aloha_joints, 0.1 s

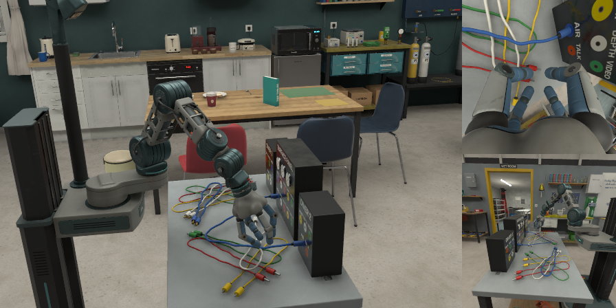R joints -15 68 29 104 -14 27 22, 566 -290 121, 37 -13 -92, 35 -90 26, 37, tips 0 -28 157, 29 0 157, 0 28 158, -28 0 158. Torso joints 588. Base. Camera 348 -1524 862, 9 93 -35, 99 -11 -3
[-0.269, 1.194, 0.510, 1.816, -0.247, 0.466, 0.383, 0.23, 0.000, -0.028, 0.157, 0.029, 0.000, 0.157, 0.000, 0.028, 0.158, -0.028, 0.000, 0.158, 0.588, 0.000, 0.000, 0.000]

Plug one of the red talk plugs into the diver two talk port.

[-0.281, 1.168, 0.563, 1.786, -0.112, 0.420, 0.605, 0.23, 0.000, -0.028, 0.157, 0.028, 0.000, 0.157, 0.000, 0.028, 0.158, -0.028, 0.000, 0.158, 0.588, 0.000, 0.000, 0.000]
